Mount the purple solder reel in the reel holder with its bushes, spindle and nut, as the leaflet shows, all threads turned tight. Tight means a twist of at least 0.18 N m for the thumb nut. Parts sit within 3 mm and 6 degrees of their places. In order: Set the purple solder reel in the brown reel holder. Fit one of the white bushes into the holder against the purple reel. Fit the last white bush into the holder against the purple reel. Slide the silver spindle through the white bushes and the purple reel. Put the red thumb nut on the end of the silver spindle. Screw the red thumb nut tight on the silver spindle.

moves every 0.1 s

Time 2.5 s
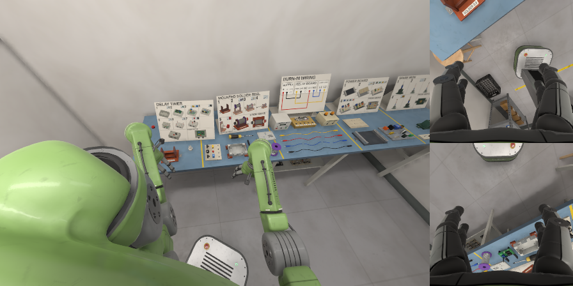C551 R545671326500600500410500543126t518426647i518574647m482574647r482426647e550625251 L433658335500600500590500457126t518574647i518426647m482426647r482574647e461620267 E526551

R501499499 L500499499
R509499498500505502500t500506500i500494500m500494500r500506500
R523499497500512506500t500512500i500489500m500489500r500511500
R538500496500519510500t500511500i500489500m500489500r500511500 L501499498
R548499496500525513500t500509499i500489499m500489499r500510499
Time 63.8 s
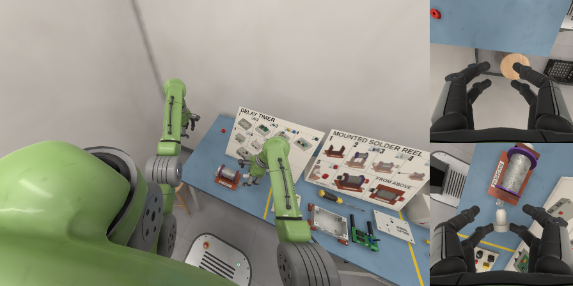C551 R541657325479597509501491600074t519455646i518545647m482520644r482480644e553607242 L465637377503600508465508407038t518527647i518473647m482473647r482527647e464601299 E526551

R497506500496524504500
R497505500497521504500
R498504500498516503500
R498503499498511502500
R499501498499506501500
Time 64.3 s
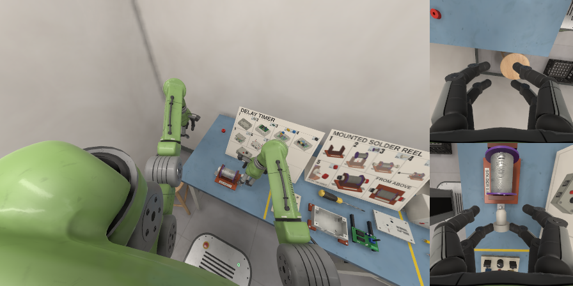C551 R539661326477597511540499592074t519455646i518545647m482520644r482480644e553607242 L465637377503600508465508407038t518527647i518473647m482473647r482527647e464601299 E526551

hold
R501499499
R501499499500500500500
R500501499
R500508499500501500500
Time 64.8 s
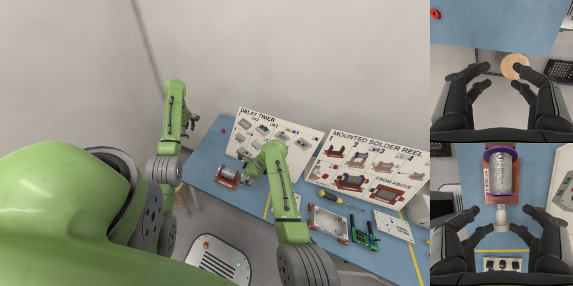C551 R539661325477597511542500591074t519455646i518545647m482520644r482480644e553607242 L465637377503600508465508407038t518527647i518473647m482473647r482527647e464601299 E526551

R499515500
R499516500501501501500
R498514500
R497509501
R495505502
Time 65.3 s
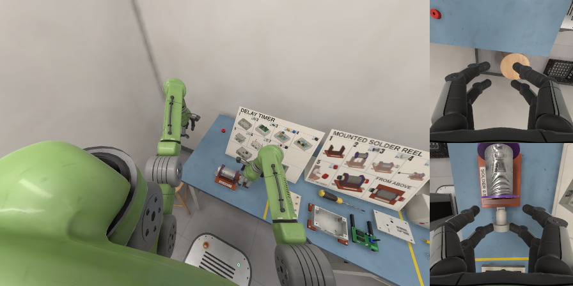C551 R538668327476597511543500590074t519455646i518545647m482520644r482480644e553610242 L465637377503600508465508407038t518527647i518473647m482473647r482527647e464601299 E526551

R494502502
R494500502
R493499502
R492499502
R492499503
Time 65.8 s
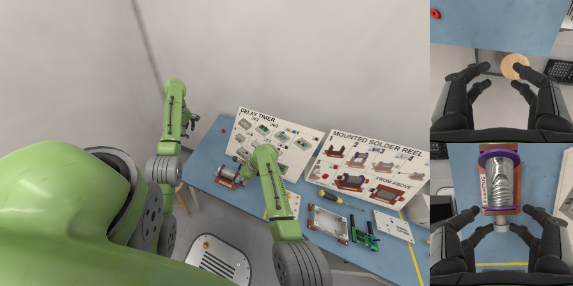C551 R534669328477597511543500590074t519455646i518545647m482520644r482480644e552610243 L465637377503600508465508407038t518527647i518473647m482473647r482527647e464601299 E526551

R493499503
R492499502
R491499503
R493499503
R495499502
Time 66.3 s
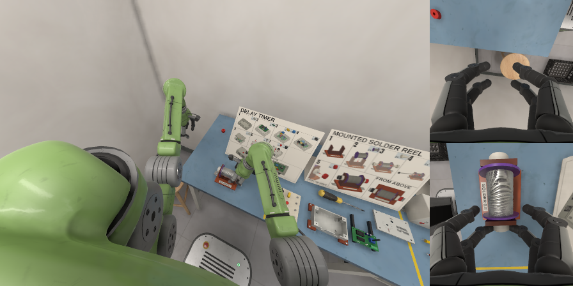C551 R530669330477597511543500590074t519455646i518545647m482520644r482480644e551610246 L465637377503600508465508407038t518527647i518473647m482473647r482527647e464601300 E526551

hold
hold
hold
Rm500512500r500488500
Rm500511499r500489499
Rm500511499r500489499
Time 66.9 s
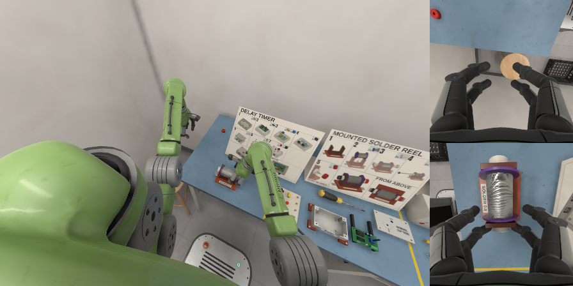C551 R530669330477597512543500590074t519455646i518545647m482528643r482472643e550610246 L465637377503600508465508407038t518527647i518473647m482473647r482527647e464601299 E526551

Rm500511500r500489500
Rm500505502r500495502
Rm500502503r500499503
Rm500499502
hold
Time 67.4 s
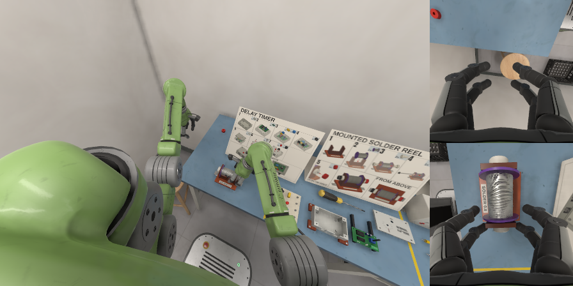C551 R530669330476596512543500590074t519455646i518545647m482534646r482466646e551610246 L465637377503600508465508407038t518527647i518473647m482473647r482527647e464601299 E526551

Rm500499501
Rm500499501
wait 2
R504500496
R508500494e502504497
R510500493e503507496 Le500500501
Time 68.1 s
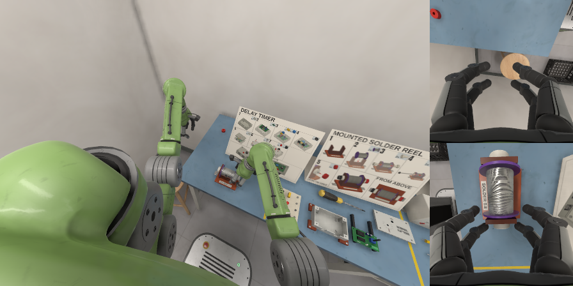C551 R532668329476596512543500590074t519455646i518545647m482533647r482467646e551610245 L465636377503600508465508407038t518527647i518473647m482473647r482527647e464601299 E526551

R510501493
hold
R502500498
hold
hold
Rm500488501r500511502
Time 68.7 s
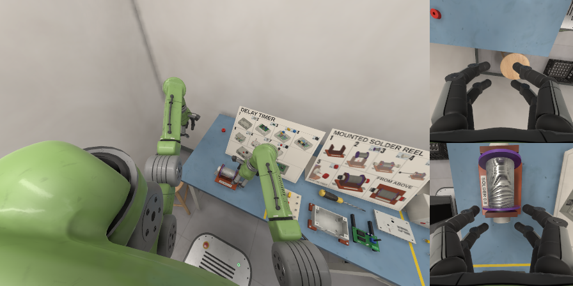C551 R534668328476596512543500590074t519455646i518545647m482533647r482467646e552611243 L465636377503600508465508407038t518527647i518473647m482473647r482527647e464600299 E526551

Rm500490502r500509503
Rm500489501r500510502
Rm500488499r500513499
Rm500486498r500514498
Rr500512498
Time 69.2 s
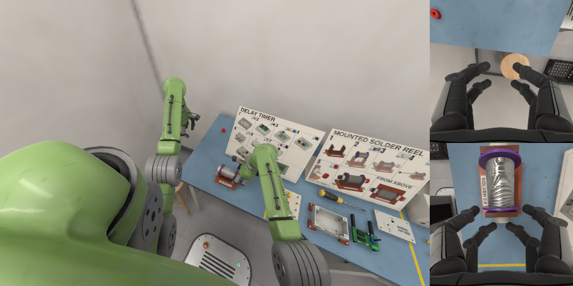C551 R533668328476597512543500590074t519455646i518545647m482513647r482485647e552611244 L465636377503600508465508407038t518527647i518473647m482473647r482527647e464600299 E526551

hold
hold
hold
R498499500
R495499501
R495500501
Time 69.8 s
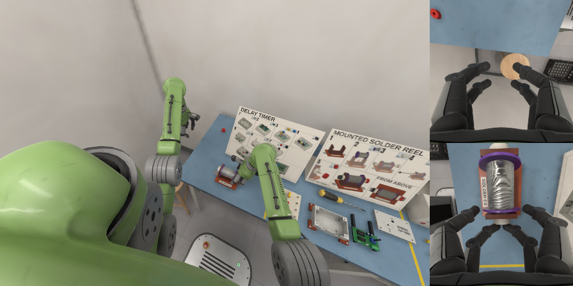C551 R532668329477597512543500590074t519455646i518545647m482509646r482490647e551611244 L465636377503600508465508407038t518527647i518473647m482473647r482527647e464600299 E526551

R495500501
Rm500500501
hold
hold
Rm500501500
R501497499
